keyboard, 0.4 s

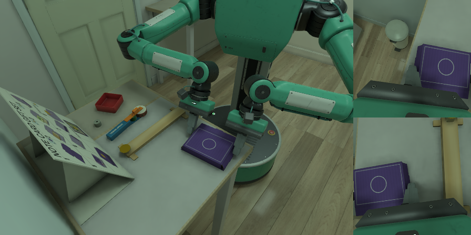R 21 571 542, -24 91 -34, -83 -1 56, 0. L 165 572 444, -24 91 -35, -82 0 57, 0. Base. Camera 598, -3 68 73, 100 5 0

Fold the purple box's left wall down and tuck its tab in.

R> d3 r1 s1 L> a2 r1 w2
